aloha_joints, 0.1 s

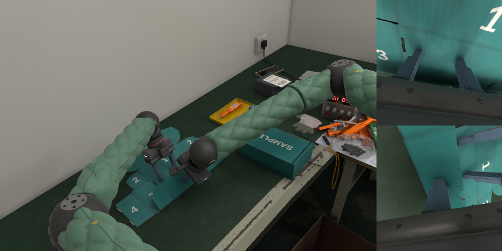R joints 81 38 -99 111 47 -71 -8, 780 -80 787, 50 3 -86, 86 2 50, 0. L joints 82 10 -98 61 104 -89 54, 867 -61 767, -34 -2 -94, 7 -100 0, 61. Torso joints 602. Base. Camera 158 338 1557, 65 -48 -59, -65 -76 -10
[1.434, 0.181, -1.718, 1.070, 1.817, -1.555, 0.939, 0.56, 1.408, 0.666, -1.735, 1.944, 0.816, -1.239, -0.146, 0.00, 0.602, 0.000, 0.000, 0.000]

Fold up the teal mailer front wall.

[1.430, 0.184, -1.720, 1.074, 1.816, -1.554, 0.940, 0.56, 1.400, 0.735, -1.698, 2.051, 0.851, -1.295, 0.049, 0.00, 0.599, 0.000, 0.000, 0.000]
